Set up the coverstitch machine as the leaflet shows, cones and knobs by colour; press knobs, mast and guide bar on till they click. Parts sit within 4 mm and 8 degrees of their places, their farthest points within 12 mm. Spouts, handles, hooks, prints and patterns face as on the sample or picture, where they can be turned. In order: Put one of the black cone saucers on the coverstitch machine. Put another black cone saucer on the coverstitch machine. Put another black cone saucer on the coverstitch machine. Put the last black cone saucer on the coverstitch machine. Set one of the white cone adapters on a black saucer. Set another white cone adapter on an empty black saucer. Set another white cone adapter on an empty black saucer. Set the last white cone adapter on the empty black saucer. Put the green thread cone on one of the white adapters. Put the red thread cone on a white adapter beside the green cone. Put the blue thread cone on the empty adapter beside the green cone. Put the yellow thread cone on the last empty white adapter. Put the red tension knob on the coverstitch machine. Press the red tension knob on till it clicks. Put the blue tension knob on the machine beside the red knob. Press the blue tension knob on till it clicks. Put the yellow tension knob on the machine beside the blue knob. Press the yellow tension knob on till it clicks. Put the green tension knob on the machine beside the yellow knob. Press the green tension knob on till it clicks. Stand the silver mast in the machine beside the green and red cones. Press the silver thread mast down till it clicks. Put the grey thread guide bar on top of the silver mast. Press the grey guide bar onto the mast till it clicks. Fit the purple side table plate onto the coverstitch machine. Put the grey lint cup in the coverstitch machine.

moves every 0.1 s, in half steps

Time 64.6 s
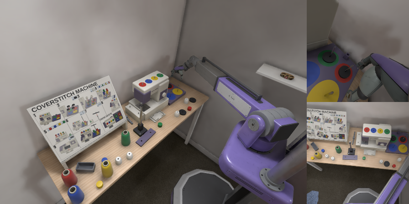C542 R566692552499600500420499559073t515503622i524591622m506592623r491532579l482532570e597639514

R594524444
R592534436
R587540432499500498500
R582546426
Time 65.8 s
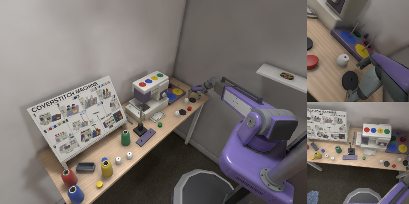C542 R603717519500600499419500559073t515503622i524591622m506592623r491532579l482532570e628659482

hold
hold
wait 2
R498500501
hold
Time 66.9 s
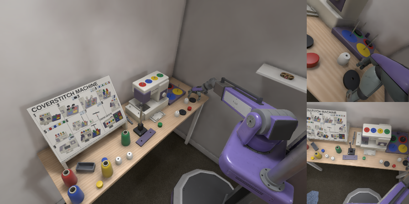C542 R603720519500600499419501558073t515503622i524591622m506592623r491532579l482532570e628661483

R502528499t500501500i500498500m500498500
R500520500502500499500t500505500i500495500m500494500
R500510500t500508500i500493500m500491500
R500502500t500509500i500492500m500495500
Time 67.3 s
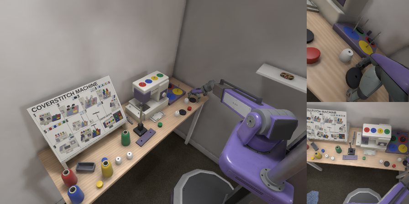C542 R603724519501600500419501558065t515507622i524587623m506587623r491532579l482532570e628665483

Rt500503500m500495500
Rt500504500i500493500m500494500
Rt500506500i500493500m500495500
Rt500507500i500498500m500495500
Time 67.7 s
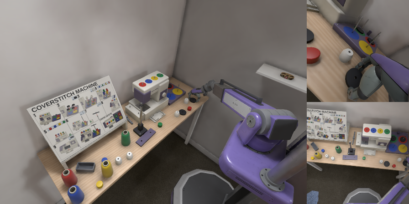C542 R603724519501600500419501558056t515510622i524580623m506582623r491532579l482532570e628665483

Rt500498500m500495500
Rm500495500
Rt500502500i499498500m501500500
Rt500509499i499496500m500499499r500499498l501500499
Rt500513499i499494500m500496499r500499496l501499496
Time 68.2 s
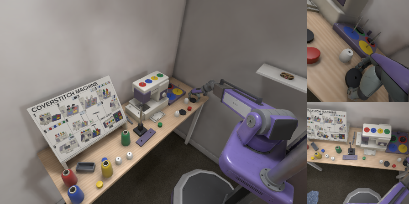C542 R603724519501600500419501558054t515511622i524580623m507579623r491531578l482532570e628665483

R500500500t500511499i499493500m500495499l502499496
R500494500i499491500m500494499r500499496l502499496
R500486500r500499496l502500496
R499478498i500492500r500499496l501499496
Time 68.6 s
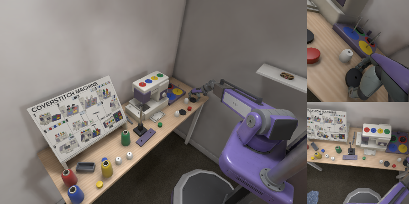C542 R603723519501600500419501558052t515511622i524579623m506578622r491530574l483531564e628664483

R499478498t501511498r500499496l501499496
Rr500499496l500499496
R502494499
Rr500499496l500500498
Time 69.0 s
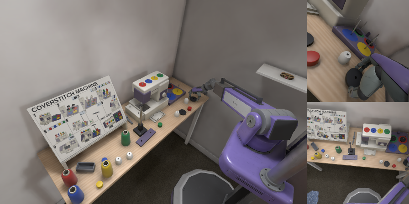C542 R603721519501600500419501558052t515512622i524580623m506578622r492529570l484530559e628662483

Rr500499496l500501498
R498496501
R494476502r500500496
R488452507
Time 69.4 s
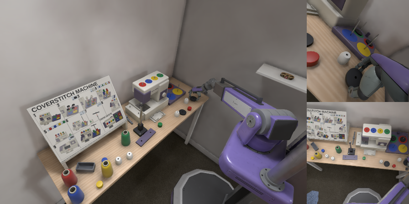C542 R603719520501600500419501558052t515512622i524580623m506578622r492528566l483531557e628661483

R470428516
R451414528
R433408537
R427410542
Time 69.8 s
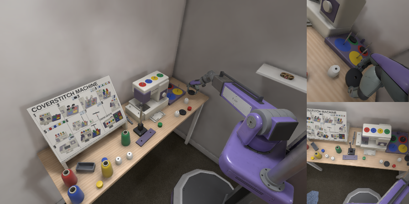C542 R595704524501600500419501558052t515512622i524580623m506578622r492528565l483531557e621648487

R419418546
R414428550
R413450551
R420472547
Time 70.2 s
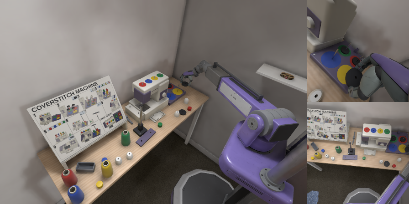C542 R578690534501600500419501558052t515512622i524580623m506578622r492528565l483531557e607636496

R442498533
R465514520
R485516507
hold
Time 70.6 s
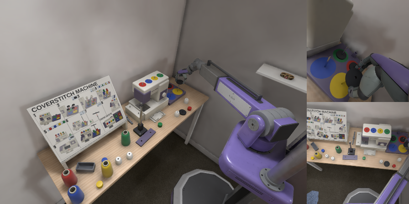C542 R570691539501600500419501558052t515512622i524580623m506579622r492528565l483531557e600638502

hold
hold
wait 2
Rt502510498r500501497
hold
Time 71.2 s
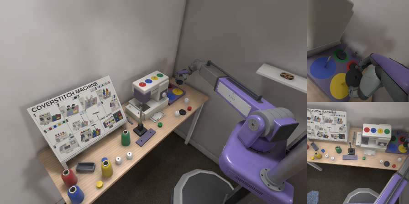C542 R570692539501600500419501558052t515512622i524580623m506578622r492528565l483531557e600638501

R502498499
hold
hold
R503508500498500501500
R503518500495500504500
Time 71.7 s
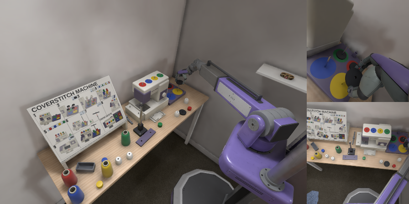C542 R570692539501600500419501558052t516512622i524580623m506578622r492529564l483531556e600638502

R501524502
R500528500t499510499m499495500
R500544500
R502560499
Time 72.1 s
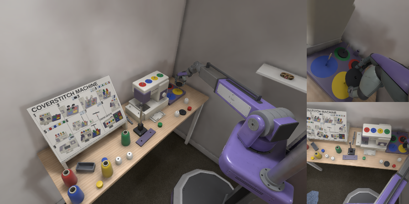C542 R570699539499600498419501558052t515512623i524580623m506578623r492529564l483531556e601644503

R502574499
R502578499
R500566500
R500546500t501508499i499494500m500497499r500500499
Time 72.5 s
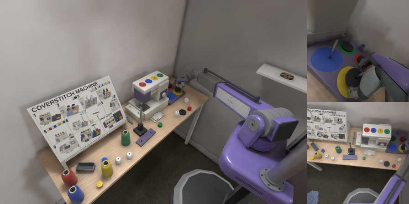C542 R570713539499600497419501558052t515512623i524580623m506578623r492529564l483531556e600656503

R502524499t500503500i500498500m500499500l501500500
R502510499t500499500i500501500m500501500r499500500l500500499
R502502499r499500500l499500500
Rt500499500i500501500m500501500r500500499l500500501
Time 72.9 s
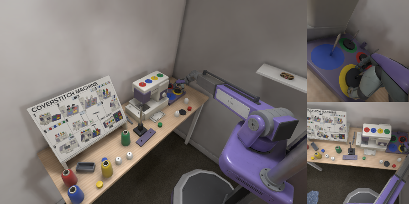C542 R570716539499600498419501558055t515511623i524581623m506579623r491529564l482531556e601659503

Rt500499500i500501500m500502500r501500500
Rt500496500i500503500m500504500
Rt500493499i500507499m500511500r500500503l500500502
Rt500492499i500508499m500514500l500500508
Rt499493499i499505500m500513500r499501509l500500510
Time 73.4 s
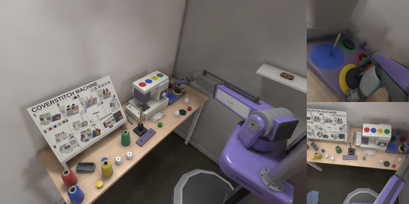C542 R570716539499600498419501558068t515505622i524588623m506586623r492529567l482531559e601659503

R500496500t499500500m500510500l500500505
R499476498t500503500r499501504l500500505
R499452498t500501501i500502500r500501503l500500504
R500432497m500498500r500501503
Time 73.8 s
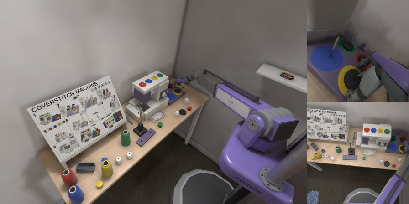C542 R570712539499600498419501558073t515504622i524590623m506596623r491530574l482531566e600656503

R501426494t500499500m500496500r500501503l500501502
R502434480500496500500l500501502
R501454459500494500500
R503476429502490499500l500501502
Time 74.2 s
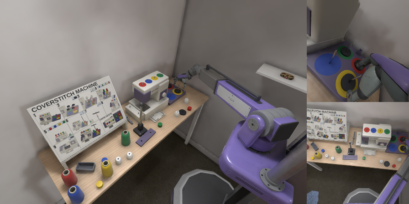C542 R570701536500600498418501557073t515504622i524591622m506592623r492531577l482531569e601646500

R503492404502488499500
R506506388500486500500
R509516386500484500500
R511524385500484500500
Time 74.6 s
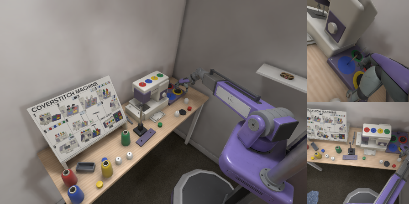C542 R571701516500600499413501549073t515504622i524591622m506592623r492531578l482532570e603645482

R511528387500484500500
R509532389500486500500
R510534390500486500500
R510538393500486500500
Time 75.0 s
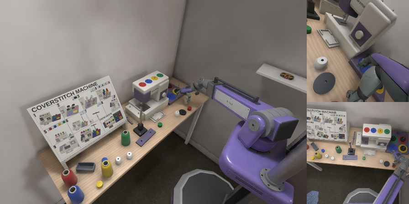C542 R573707494500600500408500540073t515504622i524591622m506592623r492531578l482532570e606650463

R510544406499488498500
R507546431499490498500
R503542459
R502526483
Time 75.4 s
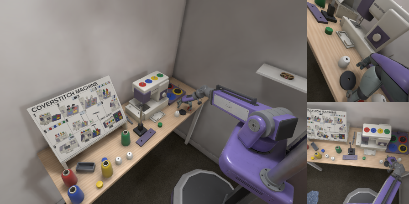C542 R575716480501600500406500534073t515504622i524591622m506592623r492531578l482532570e608656451

hold
hold
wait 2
R500500500
R498500501
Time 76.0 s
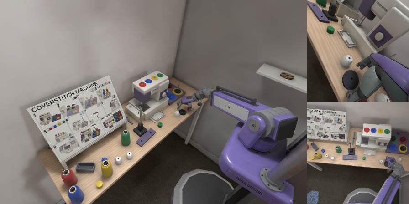C542 R575717479501600500406501534073t515504622i524591622m506592623r492531578l482532570e608657451

hold
hold
hold
R501514502
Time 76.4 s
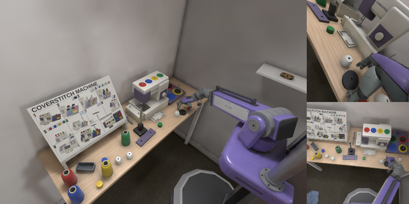C542 R575717479501600500406501534073t515504622i524591622m506592623r492531578l482532570e608657451

R503528500
R503534500
R502530499t500501500i500498500m500498500
R500518500t500505500i500495500m500494500
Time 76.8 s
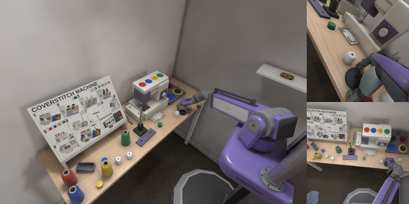C542 R575724479501600500406501534072t515504622i524590623m506591623r492531578l482532570e608662451

R500510500t500508500i500493500m500491500
R500504500t500509500i500492500m500495500
Rt500502500m500495500
Rt500504500i500493500m500493500
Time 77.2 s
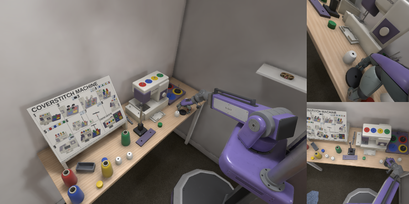C542 R575724479501600500406501534059t515509622i524582623m506584623r492531578l482532570e608663452

Rt500507500i500493500
Rt500511500
Rt500499500i500500501m500495500
Rt500503500i500499500m500499500
Rt501507499i499496500m500496499r500499497l501500498
Rt501511499i499495499r500499496l502499496
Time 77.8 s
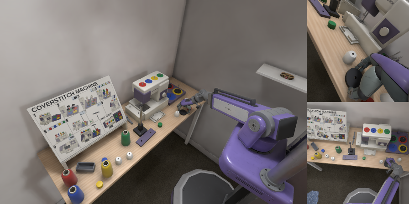C542 R575724479501600500406501534054t515511622i524578623m506580623r492531577l482532570e608663452

Rm500495499r500499496
R500500500t501511498i500493499m500494499r500499496l502500496
R500494500i500493500r500499496l502500496
R500486500
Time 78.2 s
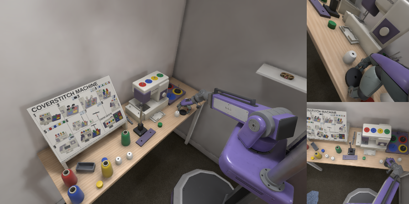C542 R575724479501600500406501534052t515513622i524579623m506580623r492530573l483531564e608663452

R500478500t500509499m500493499r500499496l501499496
R499480498
R499486498r500499496l500499497
Rr500499496l500500498
